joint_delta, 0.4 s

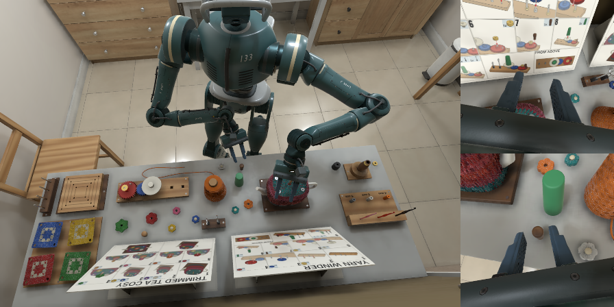R joints 43 14 -93 121 6 -82 -116, 312 91 82, 52 41 -75, 63 -78 1, 34. L joints 53 73 -58 129 -139 68 60, 485 294 231, 71 1 -71, 1 -100 -1, 40. Torso joints 446. Base. Camera 756 190 1052, -42 -13 -90, -26 96 -2

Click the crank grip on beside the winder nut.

R491484488418487569499500 B500500500
